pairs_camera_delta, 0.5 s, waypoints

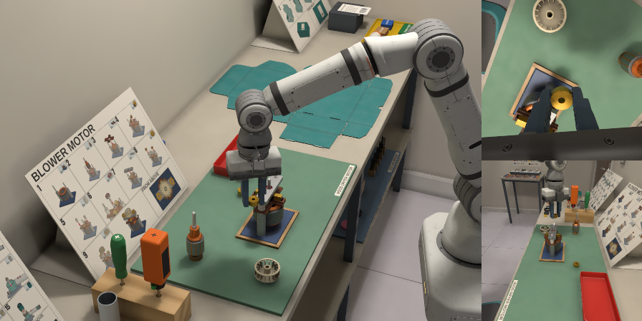R 28 85 1525, 1 83 56, -98 11 -15, 24. Camera 1067, 0 -83 -55

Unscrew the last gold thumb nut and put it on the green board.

position x=-20 y=+64 z=-6 rotation rx=+0.3 ry=+45.8 rz=+31.0 grip=-24
